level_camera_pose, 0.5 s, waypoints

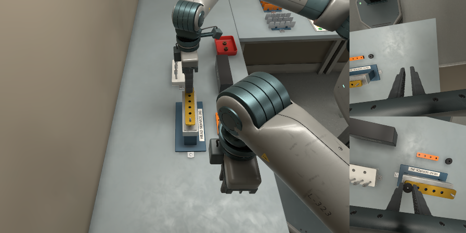R 18 585 581, 0 100 0, 4 0 -100, 26. L 85 490 190, 0 100 0, -1 0 -100, 16. Base. Camera 729, -4 79 61, 100 5 0
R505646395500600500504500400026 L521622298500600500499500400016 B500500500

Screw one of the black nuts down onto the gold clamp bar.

R505646395500600500405500469000
